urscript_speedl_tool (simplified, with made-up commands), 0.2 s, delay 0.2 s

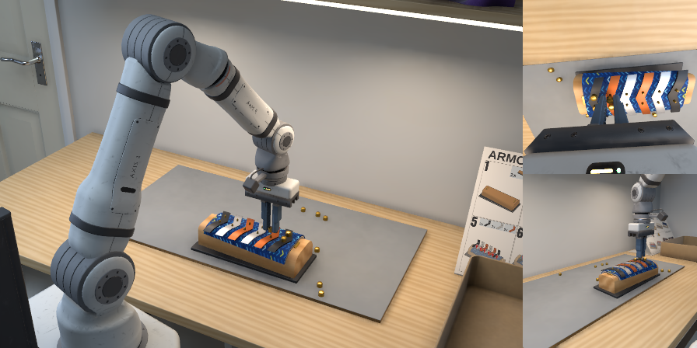R 32 783 1215, 0 100 0, -89 0 46, 12. Camera 896, 1 47 88, 100 -1 0

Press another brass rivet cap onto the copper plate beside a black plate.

speedl(in_tool([-0.001, 0.000, 0.026, 0.00, 0.00, 0.00]), a=5)
rq_move(255)
